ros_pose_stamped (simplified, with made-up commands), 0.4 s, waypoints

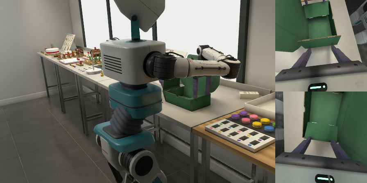R 474 -37 88, 0 6 -100, 100 1 0, 89. L 471 247 86, 1 -51 -86, -100 -1 0, 90. Base. Camera -599 -1045 582, 51 81 -30, 83 -55 -6
right_pose: {position: {x: 0.4744, y: -0.0368, z: 0.0877}, orientation: {x: -0.704, y: -0.709, z: -0.020, w: 0.019}}
right_gripper: {position: 0.0892}
left_pose: {position: {x: 0.4711, y: 0.2468, z: 0.0863}, orientation: {x: 0.686, y: -0.677, z: 0.190, w: 0.185}}
left_gripper: {position: 0.0902}
base: {forward: 0.0000, left: 0.0000, turn_left: 0.000}

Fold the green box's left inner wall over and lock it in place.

right_pose: {position: {x: 0.4721, y: -0.0384, z: 0.0727}, orientation: {x: -0.705, y: -0.709, z: -0.018, w: 0.019}}
right_gripper: {position: 0.0895}
left_pose: {position: {x: 0.4732, y: 0.1984, z: 0.0881}, orientation: {x: 0.695, y: -0.688, z: 0.148, w: 0.145}}
